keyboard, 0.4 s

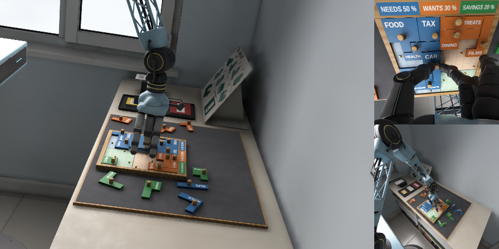R -33 642 1326, -1 100 -6, -8 -7 -99, 9, tips 0 -16 176, 30 106 171, 0 16 178, -30 105 171. Base. Camera 706, 6 39 92, 99 -15 0

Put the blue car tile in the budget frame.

> f6 e1 x9 thumb 0 -2 1 middle 0 3 1
